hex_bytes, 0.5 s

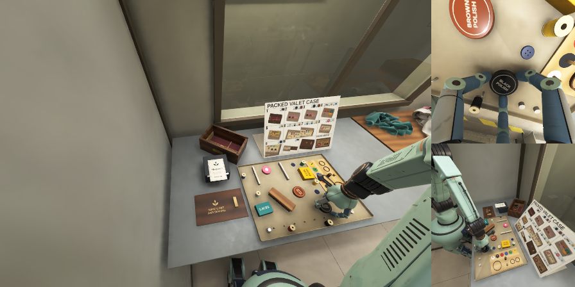R 476 646 210, 0 100 0, 100 0 4, 51, tips 0 -32 147, 30 17 146, -30 17 147. Base. Camera 665, 0 75 66, 100 0 0

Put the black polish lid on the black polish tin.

800802746800800800C4280084D7E67AE7CD7E48597D37E2800800800
